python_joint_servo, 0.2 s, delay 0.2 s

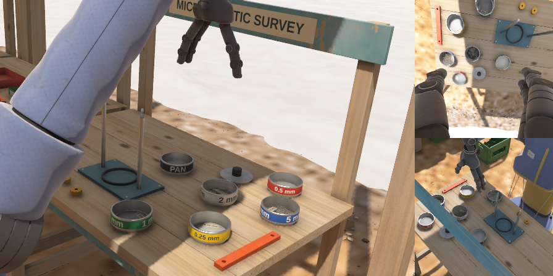R joints 146 7 -133 79 -74 59 58, 800 -43 377, 0 0 -100, 0 100 0, 152, tips 0 -92 177, 15 90 178, -15 90 178. Torso joints 467. Base. Camera -196 -837 652, 74 58 -36, 64 -76 9
arm.servo_j([2.543, 0.130, -2.314, 1.380, -1.288, 1.034, 1.020])
arm.gripper.move(0.152)
arm.move_thumb(0.000, -0.092, 0.177)
arm.move_index(0.015, 0.090, 0.178)
arm.move_middle(-0.015, 0.090, 0.178)
torso.move(0.467)
base.move(0.000, 0.000, 0.000)

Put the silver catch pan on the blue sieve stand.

arm.servo_j([2.514, 0.133, -2.293, 1.393, -1.267, 1.003, 1.029])
arm.gripper.move(0.130)
arm.move_thumb(0.000, -0.076, 0.176)
arm.move_index(0.015, 0.073, 0.178)
arm.move_middle(-0.015, 0.073, 0.178)
